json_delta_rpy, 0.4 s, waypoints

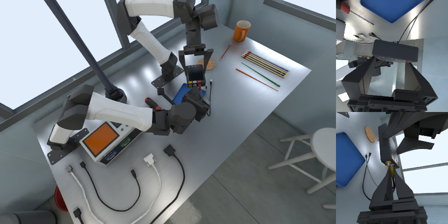R 308 245 168, -22 97 -14, 5 15 99, 9. L 250 305 175, 64 -48 -60, 63 77 6, 75. Camera 559 -65 676, -42 28 -87, 65 76 -7

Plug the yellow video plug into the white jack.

{"right": {"position": {"x": -1.2, "y": -1.6, "z": 1.0}, "rotation": {"roll": -9.9, "pitch": 6.7, "yaw": -0.6}, "grip": 0.00}, "left": {"position": {"x": -0.6, "y": -2.3, "z": 0.0}, "rotation": {"roll": -0.5, "pitch": 0.3, "yaw": 0.0}, "grip": 0.92}}
